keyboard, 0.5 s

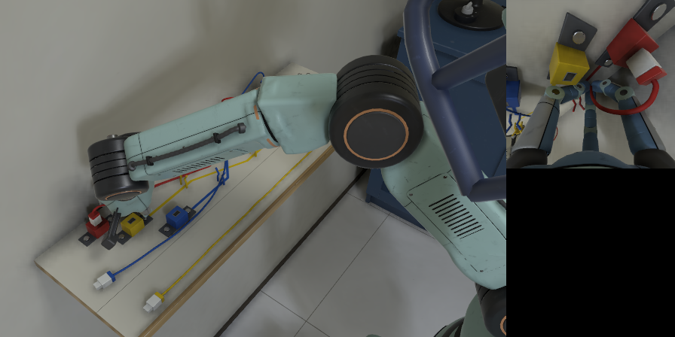R -224 710 641, -17 83 54, -73 -47 49, 2, tips 0 -9 146, 8 5 147, -7 4 146. Base. Camera 728, 0 70 71, 100 0 0

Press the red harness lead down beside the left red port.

> z35 thumb 0 -19 0 index 17 10 1 middle -15 9 1
